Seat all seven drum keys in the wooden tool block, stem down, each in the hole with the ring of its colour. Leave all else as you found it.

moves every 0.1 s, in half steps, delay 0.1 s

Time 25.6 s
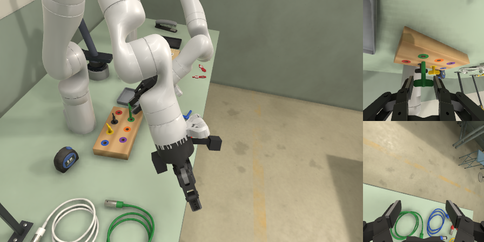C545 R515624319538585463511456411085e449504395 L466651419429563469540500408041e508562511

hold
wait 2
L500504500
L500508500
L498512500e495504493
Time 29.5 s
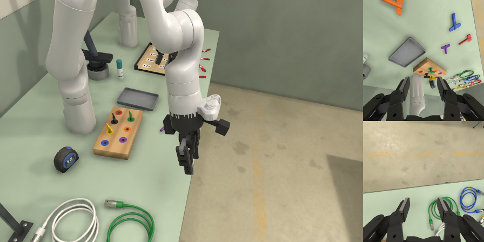C545 R515624346518595476467483407057e458505415 L494627463473587459562484423056e484512552

R503502568521538506500 L563488602506480471500
R504502574524540505500 L565492605506480469500
R501502576525540505500 L565494605506480469500
R502504582527542505500 L565496605506480471500
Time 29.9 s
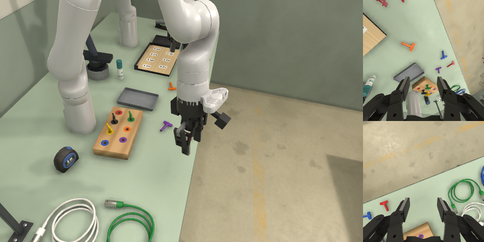C545 R516625359510599487444494417057e461506419 L506625483496592461568473432056e472505562

R503506586527544505500 L565498605506480471500
R503508588527546505500e521510518 L567500605508478469500
R503510588527546505500 L565500603508480469500
R505514589529546506500 L558498595505482473500
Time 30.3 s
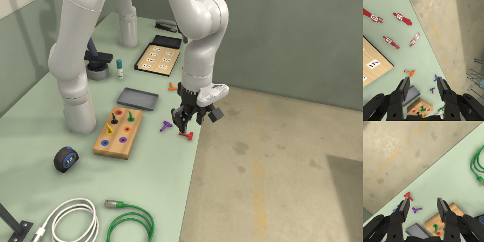C545 R516626381504600507417507445057e464509424 L522625509526591467570459442056e456499572

R505516589529546506500 L552498586505482475500
R503520588529546506500 L543500572504486478500
R503522588529546506500 L534500556504490482500
R503526588530546504500 L527500540502490488500
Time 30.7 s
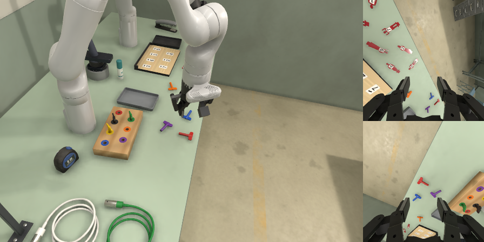C545 R517630398504597524404510476057e466510426 L531624524542587473569450448056e451499574

R505530587528546504500e512508511 L516498524502494492500
R505538585528544504500 L508500512
R504544584528544504500
R504548574524540503500 L502500502
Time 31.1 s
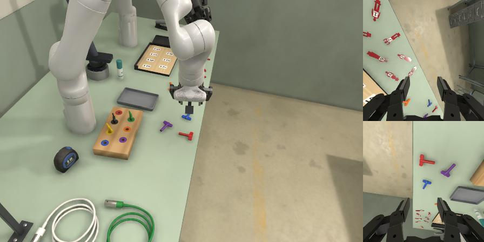C545 R518637417512590541401508512057e469511428 L534624529547585475568447450056e450498575

R502550564520536502500
R501552547516528501500
R501552535512520500500
R500548522508514502500e548534504
